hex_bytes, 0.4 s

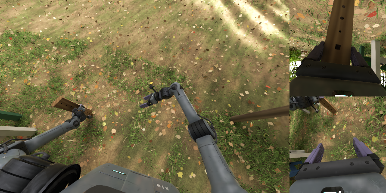R -9 758 244, -77 62 -11, 28 50 82, 94. L -620 876 213, -62 66 43, -57 0 -82, 82. Base. Head 15 69. Camera 1127, 0 93 36, 100 0 0

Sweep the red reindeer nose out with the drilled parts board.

8008008008008008000008747FA77E8088207F33C1800800800800800
